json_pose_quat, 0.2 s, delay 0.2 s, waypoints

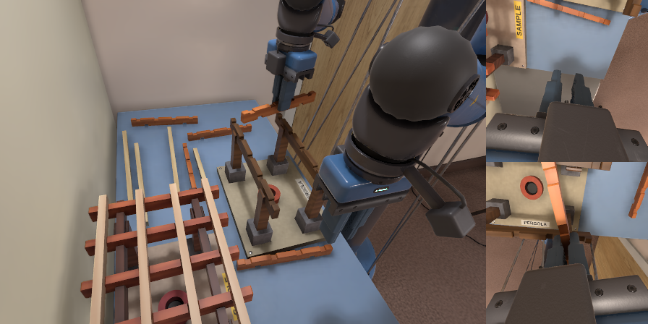R 250 -20 986, 0 0 -100, 28 -96 0, 10. L 300 299 982, 0 0 -100, -100 2 0, 18. Base. Camera 515 464 1299, -27 -69 -68, -95 30 8
{"right": {"position": [0.250, -0.020, 0.986], "rotation": [0.000, 0.990, 0.142, 0.002], "gripper": 0.010}, "left": {"position": [0.300, 0.299, 0.982], "rotation": [0.001, 0.701, -0.713, -0.001], "gripper": 0.018}, "base": [0.000, 0.000, 0.000]}

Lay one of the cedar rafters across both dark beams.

{"right": {"position": [0.276, 0.066, 0.976], "rotation": [0.000, 1.000, 0.019, 0.001], "gripper": 0.000}, "left": {"position": [0.300, 0.300, 0.981]}}
